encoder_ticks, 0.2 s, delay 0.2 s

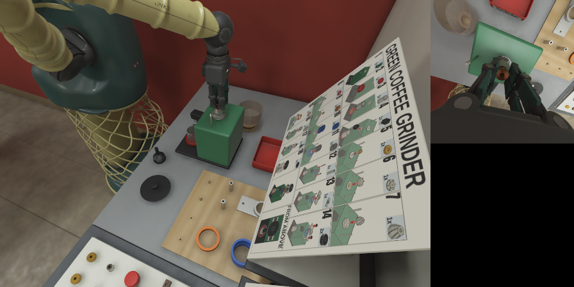R joints 144 31 38 115 -52 -61 50, 652 -143 1017, 1 1 -100, 5 -100 -1, 22. Torso joints 558. Camera 879 -715 1491, -26 61 -75, 93 37 -2
3685,2402,2484,3357,1451,1358,2620,22,558

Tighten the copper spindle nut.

3747,2320,2384,3359,1557,1432,3076,0,558
